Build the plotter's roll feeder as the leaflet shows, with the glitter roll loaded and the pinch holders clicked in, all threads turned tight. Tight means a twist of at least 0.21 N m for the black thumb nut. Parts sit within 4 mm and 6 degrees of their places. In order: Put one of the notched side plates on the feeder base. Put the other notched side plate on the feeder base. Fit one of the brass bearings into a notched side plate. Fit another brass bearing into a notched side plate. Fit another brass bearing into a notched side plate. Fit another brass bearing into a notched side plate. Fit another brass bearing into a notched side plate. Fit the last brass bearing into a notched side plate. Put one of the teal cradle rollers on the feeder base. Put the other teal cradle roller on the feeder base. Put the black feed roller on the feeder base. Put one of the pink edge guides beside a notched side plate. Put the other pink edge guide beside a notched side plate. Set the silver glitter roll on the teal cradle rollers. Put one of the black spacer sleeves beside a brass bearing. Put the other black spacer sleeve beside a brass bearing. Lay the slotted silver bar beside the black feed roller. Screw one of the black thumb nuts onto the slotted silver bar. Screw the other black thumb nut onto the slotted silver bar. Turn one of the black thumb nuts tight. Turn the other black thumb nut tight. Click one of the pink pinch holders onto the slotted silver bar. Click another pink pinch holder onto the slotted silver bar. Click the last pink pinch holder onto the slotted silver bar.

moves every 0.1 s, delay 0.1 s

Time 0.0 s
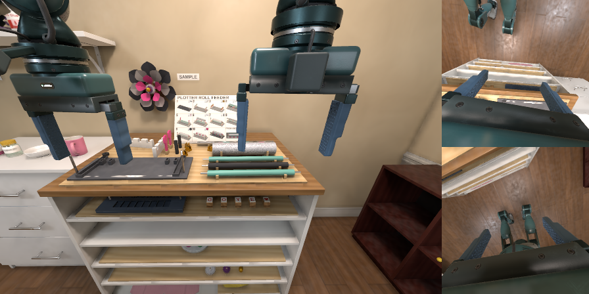C523 R524525304500600501599500487110e586484264 L447532309500600500401500511110e394491258 E507524

hold
R500498500 L500498500
R500492500e500492500 L500492500e500492500
R500484500e500483500 L500484500e500483500
R500478500e500478500 L500478500e500478500
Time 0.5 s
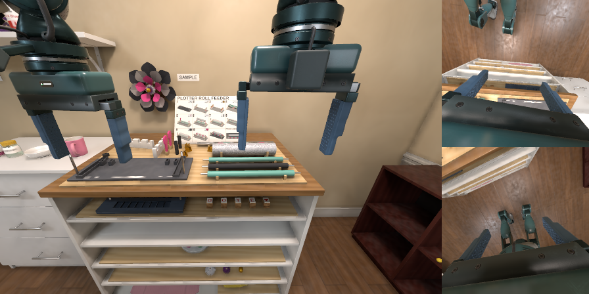C523 R524524304500600501599500487110e586485263 L447531309500600500401500511110e394492258 E507524

R500474500e499478500 L500474500e501477500
R500474500e499478500 L500474500e501477500
R500476500e499478500 L500476500e501478500
R500479500e500479500 L500479500e500479500
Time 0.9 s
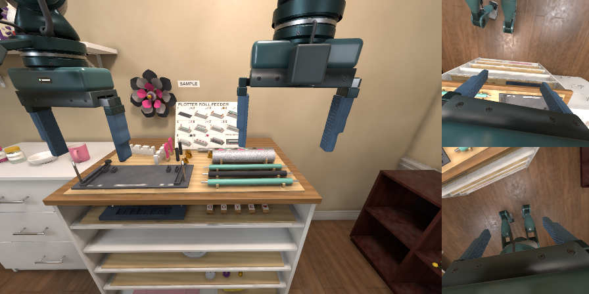C523 R524523304500600501599500487110e585485263 L447530309500600500401500511110e395492258 E507524

R500480500e500479500 L500480500e500479500
R500480500e500479500 L500480500e500479500
R500480500e500479500 L500479500e500479500
R500481500e500479500 L500481500e499480500
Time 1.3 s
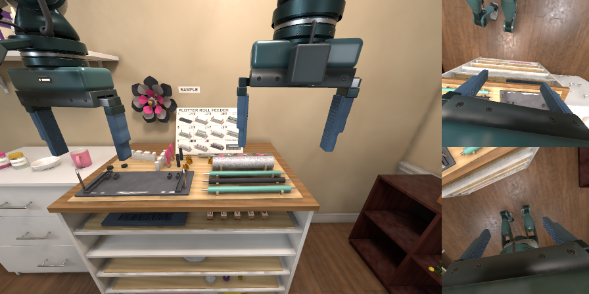C523 R524523304500600501599500487110e585484263 L447530309500600500401500511110e395491258 E507524

R500485500e502480501 L500486500e498481500
Re502488501 L500493500e498488500
hold
R500500500
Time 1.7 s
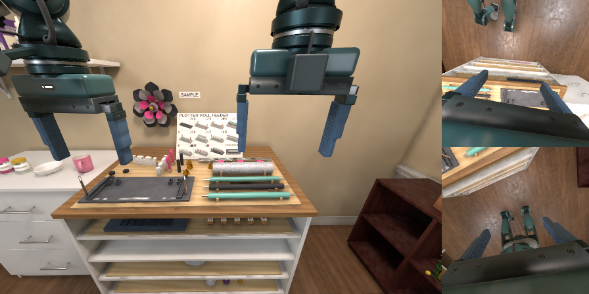C523 R524525304500600501599500488110e586484264 L447532309500600500401500511110e394491258 E507524

hold
hold
hold
L499499500
L497499501501498499500
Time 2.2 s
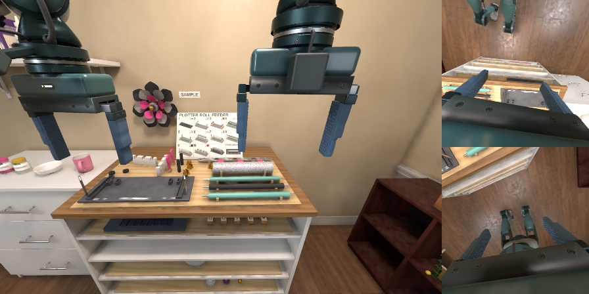C523 R524525304500600501599500487110e586484264 L447532309500600500401500511110e394491258 E507524

L494498503501494498500
L490497505502491498500
L486495507503488497500
L482494508504485495500e491506489
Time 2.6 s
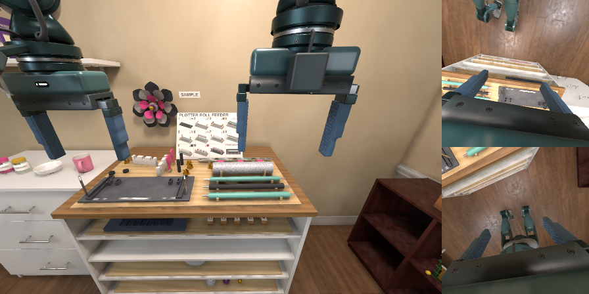C523 R524525304500600501599500487110e586484264 L444531310502600502400502504110e393492257 E507524

L479494508504482494500e490507486
L475494509504479493500e488509486
L471494510504476492500e486512486
L467495511503474491500e485515485
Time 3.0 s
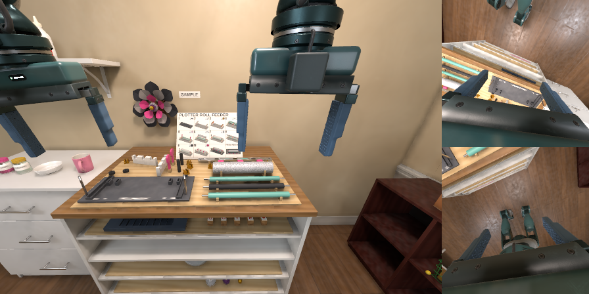C523 R524525304500600501599500487110e586484264 L436528314509599509403511478110e388496251 E507524

L463497510503472489500e484519485
L461499510503470487500e483522484
L459502510502469486500e483524485
L458506511500468485500e483526488
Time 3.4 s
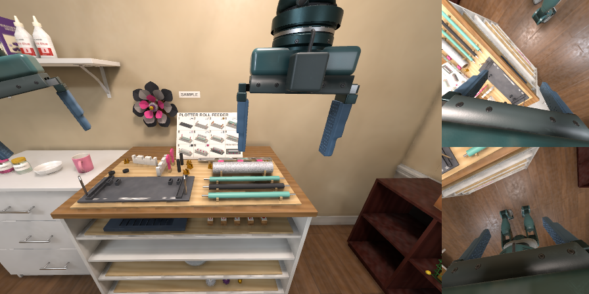C523 R524525304500600501599500487110e586484264 L420527318520596519423527442110e381504244 E507524

L459511512498467483500e484529491
L460516512497467482500e485532493
L461521514496467481500e486535496
L466525516494468480500e488534501
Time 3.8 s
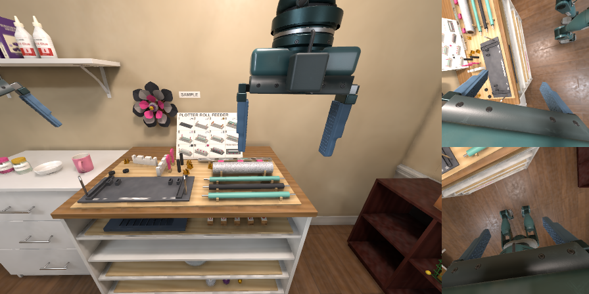C523 R524525304500600501599500487110e586484264 L403532323531590530468540414110e374516240 E507524

L471529518492469479500e489537506
L477533521490470480500e492535511
L484536525488471480500e495533515
L492537528486473481500e497533521
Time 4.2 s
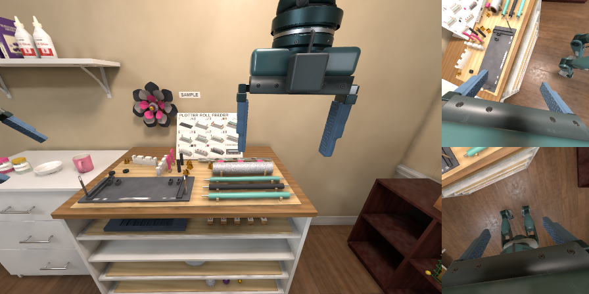C523 R524525304500600501599500487110e586484264 L389546332543582538528528408110e369535244 E507524

L500536530484474482500e500530526
L506536532482474483500e503526529
Re500499499 L510535532479473485500e506520532
L513530530477473487500e507514532
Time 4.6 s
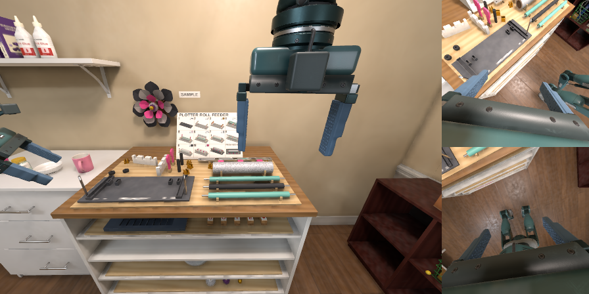C523 R524525304500600501599500488110e586484263 L389560343549579537561499421110e369545253 E507524

L515525528475470489500e509508534
L514522523475471492500e509503529
L509517516476472495500e509499525
L507512513476471496500e510498524
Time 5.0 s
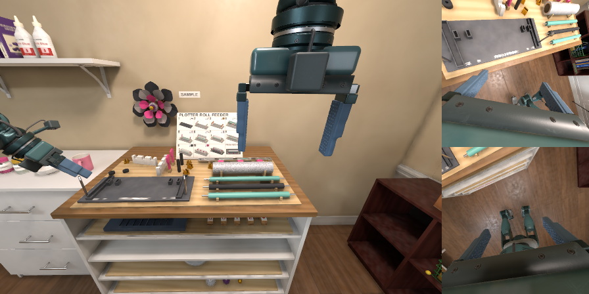C523 R524525304500600501599500487110e586484263 L394571354549582530584466457110e373549266 E507524

L506510511477471498500e510497522
L505508510479471500500e510495520
Re501499500 L503505509480471501500e510492519
Re500501500 L501502507481471502500e510490517
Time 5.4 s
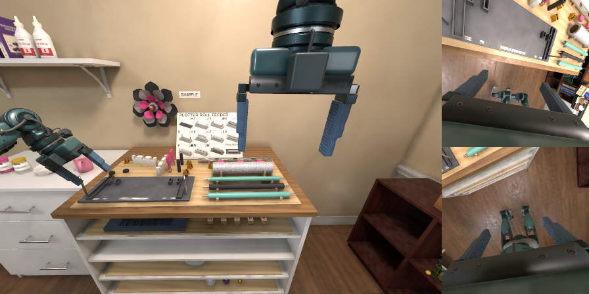C523 R524525304500600501599500488110e586484263 L397576359541589520590457508110e377548276 E507524

L499500506483471503500e510490515
L499498505485472504500e510491515
L498497505486472505500e510488512
L497495504488473506500
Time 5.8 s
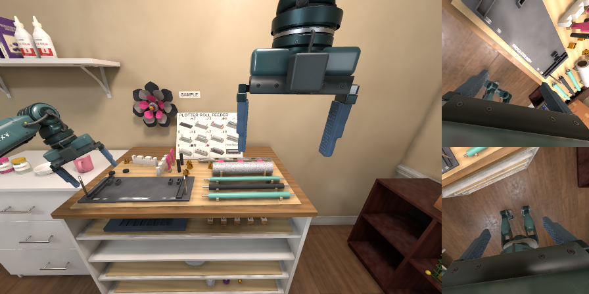C523 R524524304500600501599500487110e586484263 L397575362529595511575471559110e383542284 E507524

L496493504490474506500
L496492503491475506500e509489509
L496491503492476507500e509487507
L496490502494478507500e508488507
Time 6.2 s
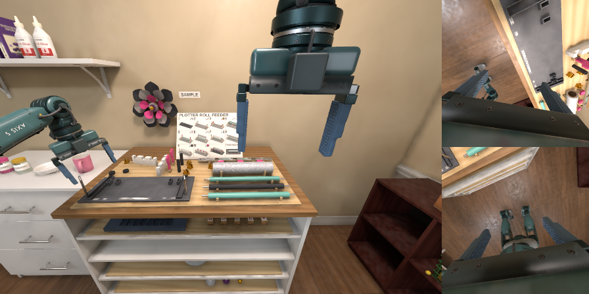C523 R524525304500600501599500487110e586484263 L395573364519598506552485584110e386538288 E507524

L495491501495479506500e507490506
L495491501496481505500e507491506
L495491501497484505500e506491505
L496491501498486505500e505492503
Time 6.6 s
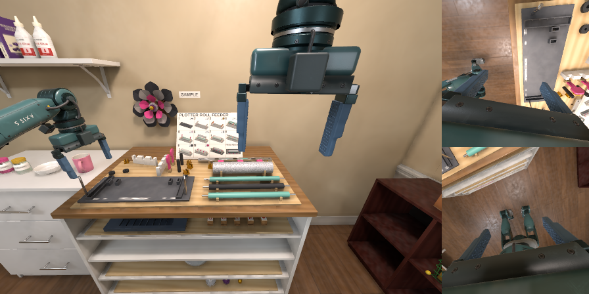C523 R524524304500600501599500487110e586484263 L393568364507600502521497598110e389533291 E507524

L497492500498488504500e505493504
L497494500499490503500e503495501
L498495500499493503500
L498497500499495502500
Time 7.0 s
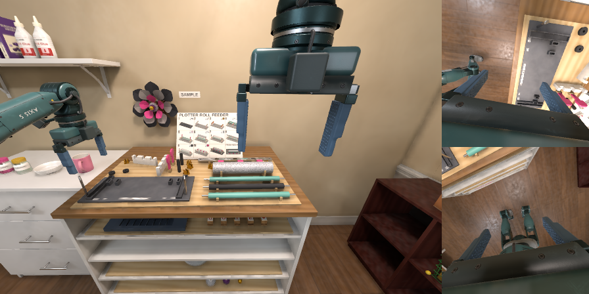C523 R524525304500600501599500487110e586484263 L392565365502600501505499600110e391531292 E507524

L499498500500497501500
hold
L500500500
hold
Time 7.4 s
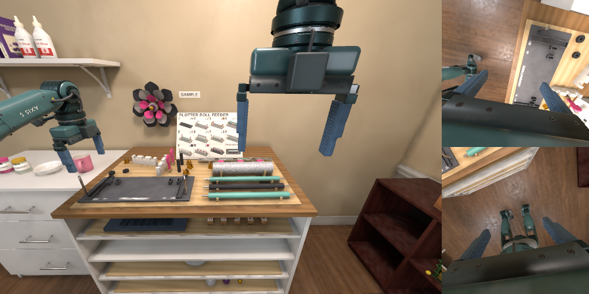C523 R524525304500600501599500487110e586484263 L391564364500600500500500600110e391530292 E507524

hold
B501501500
B504503498
B510508495
B516514492
B522520490
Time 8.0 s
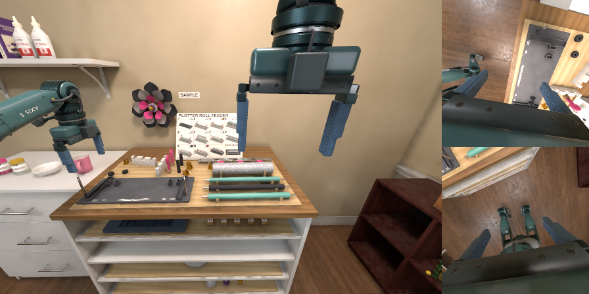C523 R524524304500600501599500487110e585484265 L391564365500600500500500600110e390530294 E507524

B528524487
B533528485
B537531483
B540533482
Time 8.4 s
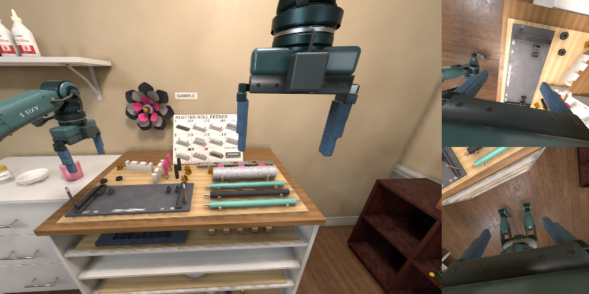C523 R524525304500600501599500487110e586484264 L391564365500600500500500600110e391530292 E507524

B542535480
B543536480
B543537480
B543536480
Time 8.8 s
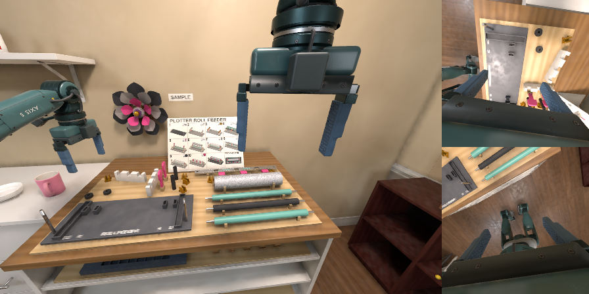C523 R524525304500600501599500487110e586484263 L391564365500600500500500600110e391530292 E507524

B541534481
B538532482
B535529484
B531526486
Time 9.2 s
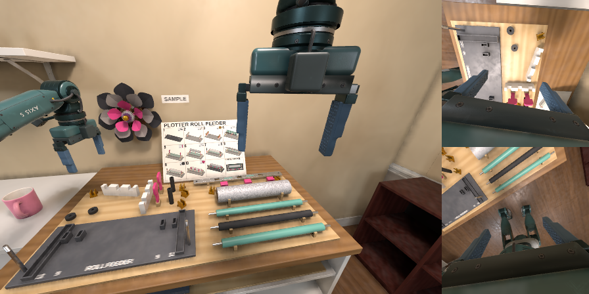C523 R524525304500600501599500487110e586484263 L391565364500600500500500600110e391530292 E507524

B525521488
B519517491
B513511494
B507506496
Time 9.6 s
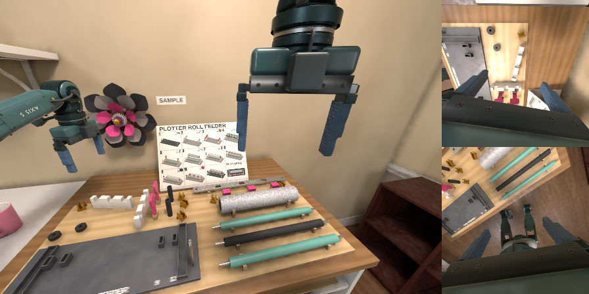C523 R524525304500600501599500487110e585484264 L391565364500600500500500600110e391530293 E507524

hold
hold
hold
hold
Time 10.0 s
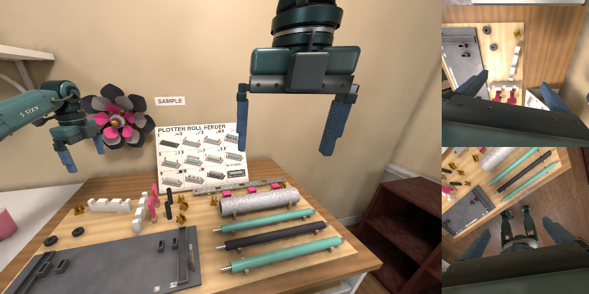C523 R524525304500600501599500487110e585484263 L391564365500600500500500600110e391530292 E507524

hold
hold
hold
E508504
E531516
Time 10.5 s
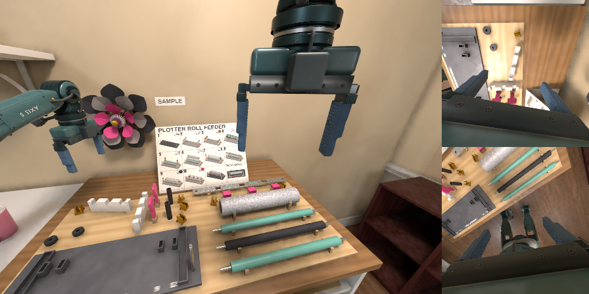C523 R524525304500600501599500487110e586484263 L392564365500600500501500600110e391530292 E507524

E564532
E597548
E618558
E621560
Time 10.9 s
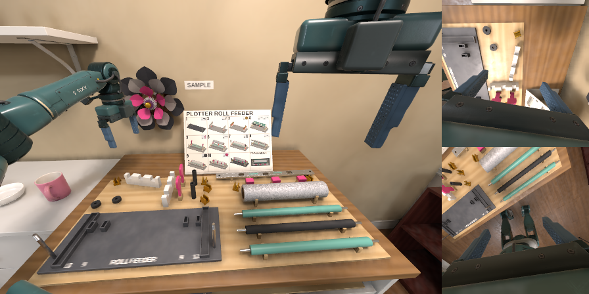C529 R540522298500600501594500467110e591482245 L423562385500600500522500598110e407528314 E519530

E607553
E576538
hold
hold
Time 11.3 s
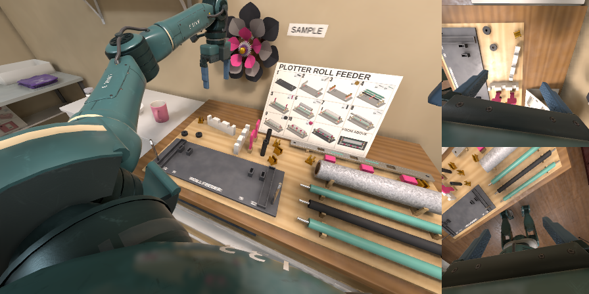C543 R568517275501600501569500428110e590477205 L503557406500600500564500577110e457523350 E546543

hold
hold
hold
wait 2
L499505500500500500460
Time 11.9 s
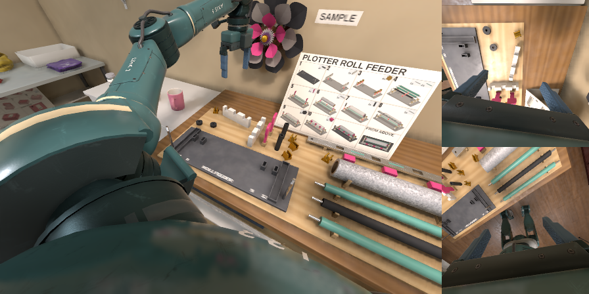C545 R571516272501600501564500423110e588476200 L514556406500600500568500573110e465522353 E550545

L498511500500500500460
L499521500500500500460
L500529500500500500460
L500535500499500500460
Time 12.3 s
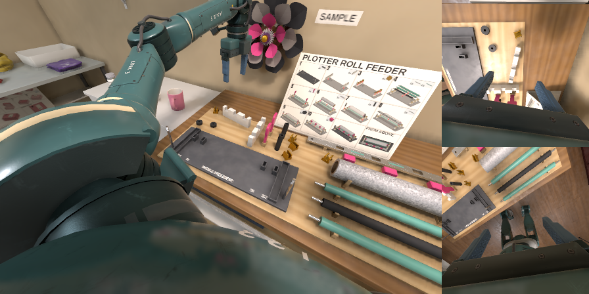C545 R571516272501600501564500423110e588476200 L514563406500600500568500573083e463524353 E550545

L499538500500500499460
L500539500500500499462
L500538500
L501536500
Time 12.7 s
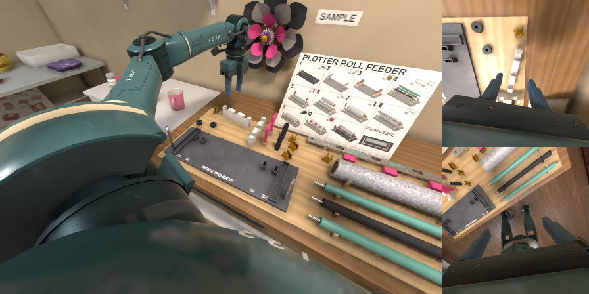C545 R571516272501600501564500423110e588476200 L514581406501600500568500573043e459532354 E550545

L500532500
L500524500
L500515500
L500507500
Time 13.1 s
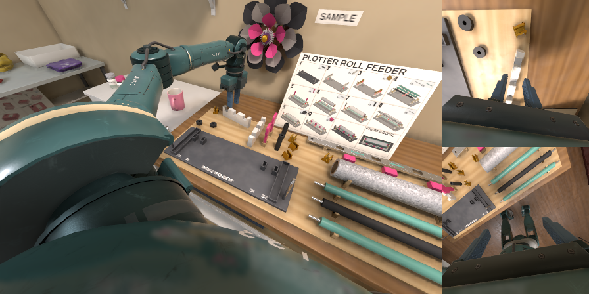C545 R571516272501600501564500423110e588476200 L514591406501600500568500573032e459535354 E550545

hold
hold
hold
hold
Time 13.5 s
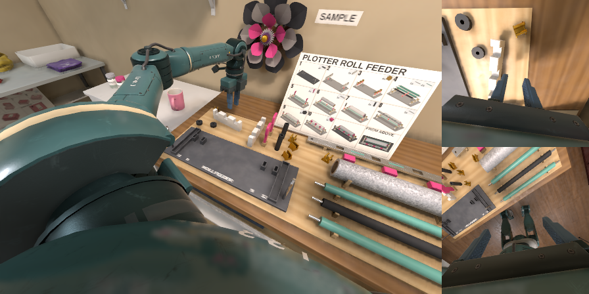C545 R571516272501600501564500423110e588476200 L514592406501600500568500573032e459536354 E550545

hold
hold
L489500493500499501500
L478500486500498501500
L472500483500498500500
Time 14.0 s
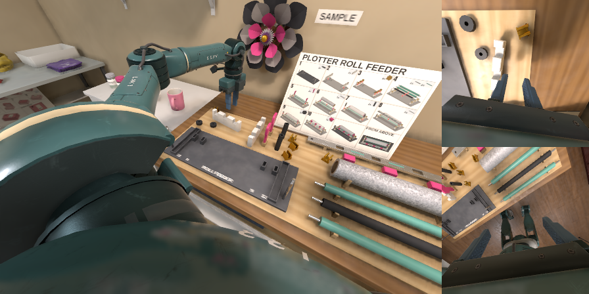C545 R571517272501600500564500423110e588476200 L511592404500600500568500574032e457536353 E550545

L474500484500498500500
L485500490
L495500497
L500500500
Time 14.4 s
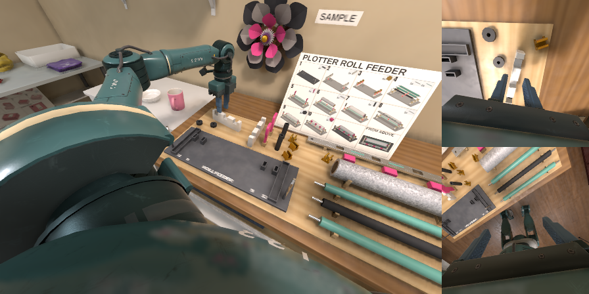C545 R571516272501600501564500423110e588476200 L502592398500600500566500575032e444536351 E550545

L500500500
hold
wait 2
L499505502
L497511503500499501500
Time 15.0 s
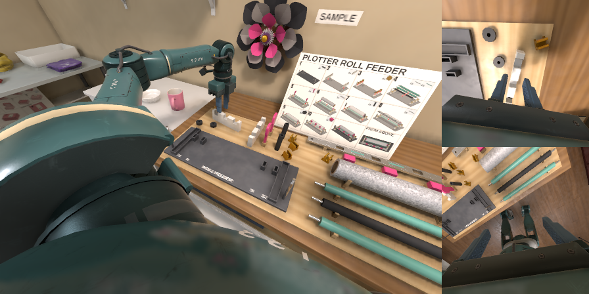C545 R571516272501600501564500423110e588476200 L502592399500600500566500575032e444536351 E550545

L497519502
L499523501
L500520500
L500514500
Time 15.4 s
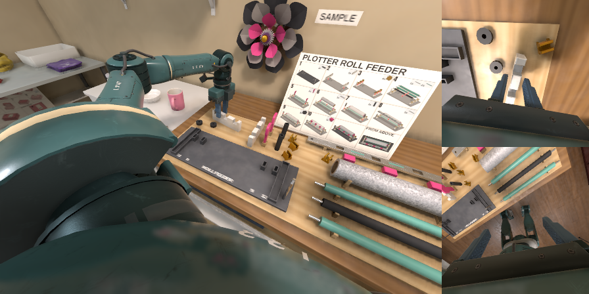C545 R571516272501600501564500423110e588476200 L501600399499600500565501576032e445538351 E550545

L500507500
hold
hold
L500500500500500500468
hold
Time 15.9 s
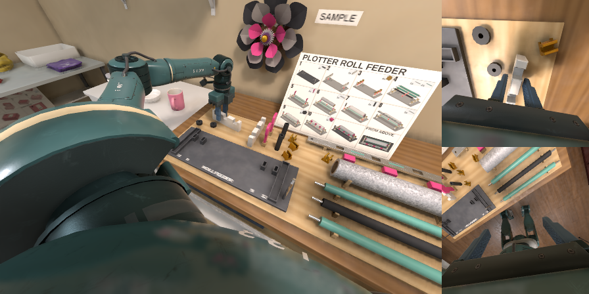C545 R571516272501600501564500423110e588476200 L501603399499600500565501576032e445539351 E550545

hold
hold
hold
hold
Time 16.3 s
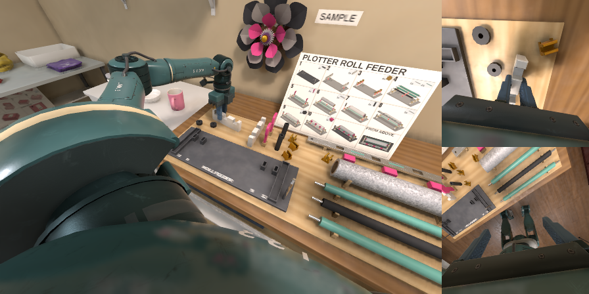C545 R571516272501600501564500423110e588476200 L501603399499600500565501576017e445539351 E550545

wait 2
L500492500
L500484499500501500500
L497474496500505500500
L491471492500511500500e488491495
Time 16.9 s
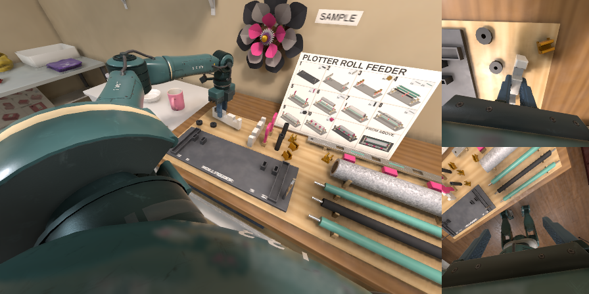C545 R571516272501600500564500423110e588476200 L501599399499600500566501575017e445538351 E550545

L483477485500521500500e478494492
L476489478501530501500e469499487
L469497471501539501500
L465499468501544501500
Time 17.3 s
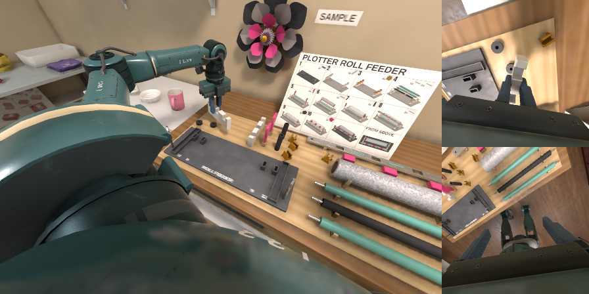C545 R571517272501600500564500423110e588476200 L491591390498600502592501540017e431537345 E550545

L464500466501547501500
L464500466501547500500
L468500469501542500500e464507467
L473501474501535500500e471508471
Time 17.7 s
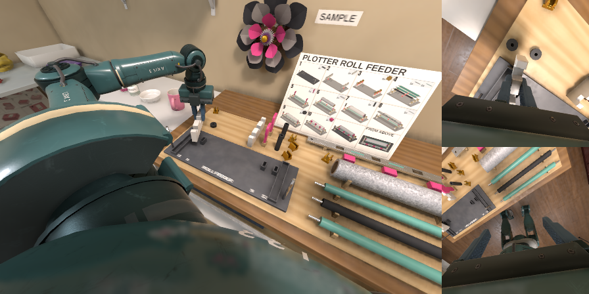C545 R571517272501600500564500423110e588476200 L478591377500600505598501481017e417539335 E550545

L481506482500525500500e481507479
L488510489500516500500
L495508495
L499503498500502500500
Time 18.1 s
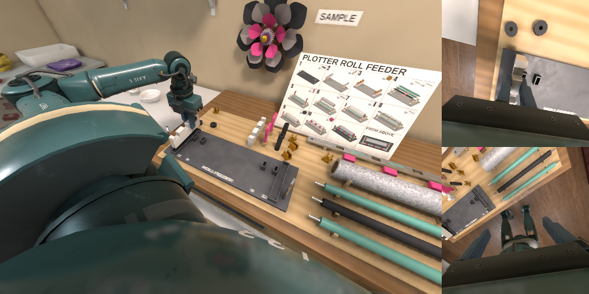C545 R571516272501600500564500423110e588476200 L471593370501600505587501450017e408541326 E550545

hold
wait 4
L499503500
L499507499
L499509499500499499500
